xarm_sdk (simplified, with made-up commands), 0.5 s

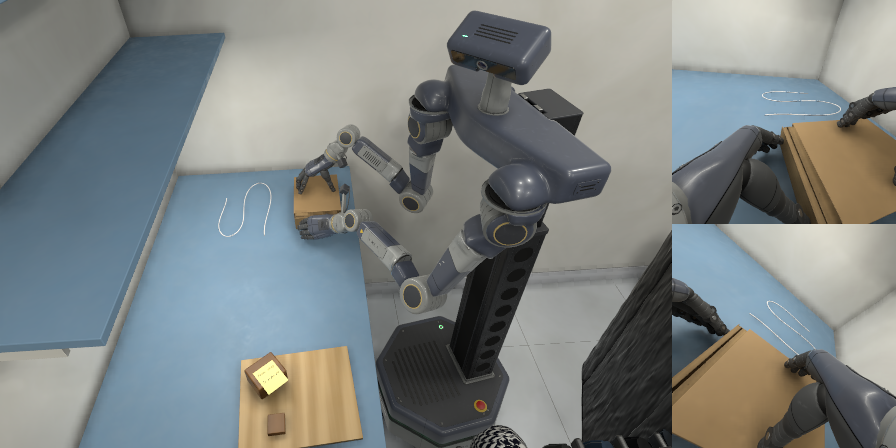R 385 -428 70, 3 -1 -100, 98 -17 3, 96, tips 15 -12 123, 21 106 124, 4 106 125, -12 107 121, -28 103 103. L 409 -288 36, -9 -70 -71, -99 14 0, 96, tips 15 12 123, 21 -105 124, 4 -107 126, -12 -107 122, -28 -105 102. Base. Camera 576 809 1026, -15 -73 -67, -97 23 -3
right.set_servo_cartesian([385.0, -427.5, 70.4, 178.4, 0.3, 80.2])
right.set_gripper_position(850)
right.move_thumb(15.1, -12.4, 122.9)
right.move_index(21.0, 105.7, 124.2)
right.move_middle(4.1, 106.4, 125.1)
right.move_ring(-12.5, 107.2, 121.5)
right.move_little(-27.9, 103.4, 102.8)
left.set_servo_cartesian([408.7, -287.7, 35.7, -179.9, -44.7, -97.8])
left.set_gripper_position(850)
left.move_thumb(15.3, 12.4, 123.0)
left.move_index(21.0, -105.0, 124.4)
left.move_middle(3.8, -106.5, 125.7)
left.move_ring(-12.3, -106.8, 122.0)
left.move_little(-28.0, -104.7, 102.0)
base.move(0.0, 0.0, 0.0)

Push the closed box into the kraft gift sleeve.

right.set_servo_cartesian([385.0, -427.0, 67.6, 178.8, 0.1, 80.2])
right.set_gripper_position(847)
right.move_thumb(15.4, -11.6, 123.4)
right.move_index(20.9, 105.7, 124.2)
right.move_middle(3.4, 106.4, 125.8)
right.move_ring(-12.9, 106.5, 122.0)
right.move_little(-28.1, 104.5, 101.8)
left.set_servo_cartesian([407.2, -296.2, 35.7, -179.9, -44.7, -97.8])
left.move_thumb(15.6, 11.9, 123.3)
left.move_index(21.0, -107.1, 123.4)
left.move_middle(3.8, -106.7, 125.7)
left.move_little(-28.1, -104.8, 102.2)
base.move(0.1, 0.0, 0.0)
